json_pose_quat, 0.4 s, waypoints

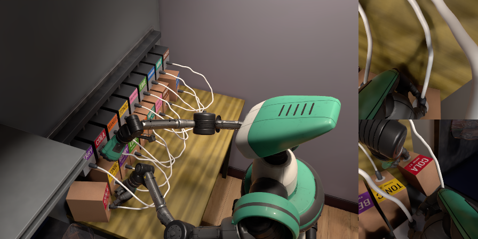R 690 -7 272, 72 -42 -56, 5 83 -56, 16, tips 15 26 125, 15 69 126, 6 43 74, -10 40 66, -22 39 59. L 643 110 56, 58 75 -31, -12 46 88, 3, tips 15 -34 124, 16 -59 125, 7 -45 63, -10 -41 57, -22 -41 51. Base. Camera 156 761 1264, 21 -70 -68, -96 -29 0
{"right": {"position": [0.690, -0.007, 0.272], "rotation": [0.378, -0.090, 0.878, -0.277], "gripper": 0.016, "thumb": [0.015, 0.026, 0.125], "index": [0.015, 0.069, 0.126], "middle": [0.006, 0.043, 0.074], "ring": [-0.010, 0.040, 0.066], "little": [-0.022, 0.039, 0.059]}, "left": {"position": [0.643, 0.110, 0.056], "rotation": [0.291, 0.111, 0.803, 0.509], "gripper": 0.003, "thumb": [0.015, -0.034, 0.124], "index": [0.016, -0.059, 0.125], "middle": [0.007, -0.045, 0.063], "ring": [-0.010, -0.041, 0.057], "little": [-0.022, -0.041, 0.051]}, "base": [0.000, 0.000, 0.000]}

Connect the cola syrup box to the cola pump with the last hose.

{"right": {"rotation": [0.380, -0.089, 0.878, -0.276], "ring": [-0.010, 0.040, 0.065], "little": [-0.021, 0.039, 0.059]}, "left": {"position": [0.632, 0.106, 0.056], "rotation": [0.290, 0.110, 0.802, 0.510], "gripper": 0.000, "thumb": [0.016, -0.045, 0.120], "index": [0.017, -0.048, 0.121], "ring": [-0.010, -0.043, 0.056], "little": [-0.021, -0.041, 0.051]}, "base": [0.000, 0.000, 0.001]}
